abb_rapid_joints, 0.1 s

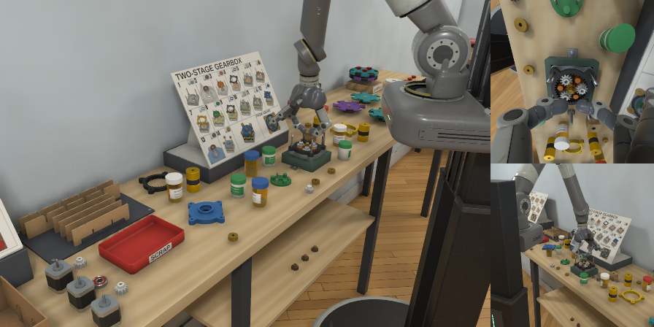R joints 7 36 -30 134 32 18 -43, 350 -253 104, -5 -13 -99, 87 -50 2, 12, tips 0 -19 158, 30 124 157, 0 16 161, -30 122 159. Torso joints 892. Base. Camera 363 1117 647, 13 -89 -44, -99 -15 1
MoveAbsJ [7.1,35.7,-30.4,133.9,32.3,18.1,-42.6], vmax, fine, tool0;
g_MoveTo 12.0;
Set_thumb [0.0,-18.9,158.4];
Set_index [30.3,124.5,157.0];
Set_middle [0.0,16.4,160.9];
Set_ring [-30.3,122.3,159.2];
Set_torso [892.2];
Set_base [0.0,0.0,0.0];

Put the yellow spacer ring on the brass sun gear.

g_MoveTo 82.0;
Set_thumb [0.0,-60.9,180.4];
Set_index [30.3,124.5,156.9];
Set_middle [0.0,61.4,181.9];
Set_ring [-30.3,125.4,156.1];
